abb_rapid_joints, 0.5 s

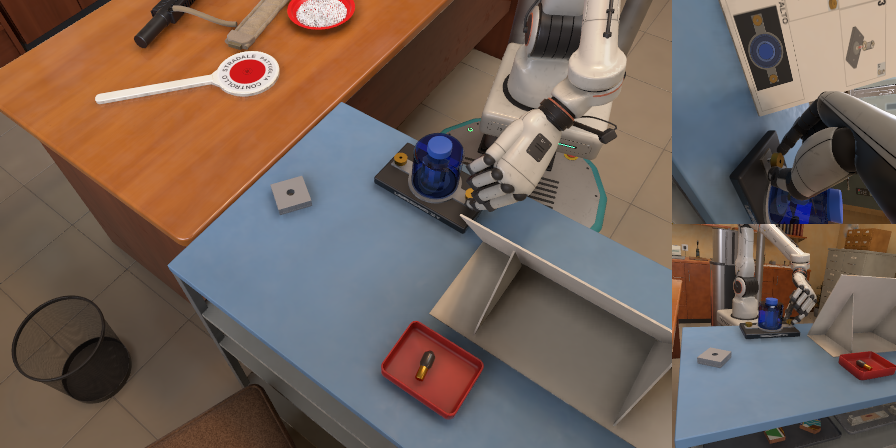R joints -13 -9 129 -77 48 33, 549 -51 58, 2 -59 -81, 100 0 2, 10, tips 21 43 177, 23 86 178, 9 62 93, -14 60 83, -31 58 75. Torso joints 311. Base. Camera 1239 -5 926, -50 -26 -82, -39 92 -5
MoveAbsJ [-13.1,-8.5,129.4,-76.9,48.1,32.6], vmax, fine, tool0;
g_MoveTo 10.2;
Set_thumb [21.1,42.6,176.5];
Set_index [22.6,85.9,178.4];
Set_middle [9.1,62.4,93.3];
Set_ring [-14.0,59.8,83.0];
Set_little [-30.6,57.7,75.4];
Set_torso [310.8];
Set_base [0.0,0.0,0.0];

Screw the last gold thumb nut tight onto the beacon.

MoveAbsJ [-13.1,-8.3,129.8,-77.4,47.7,33.4], vmax, fine, tool0;
g_MoveTo 0.0;
Set_thumb [21.4,44.2,176.0];
Set_index [22.8,84.3,177.9];
Set_middle [9.0,62.6,93.6];
Set_ring [-14.2,59.8,82.9];
Set_little [-30.2,57.9,75.1];
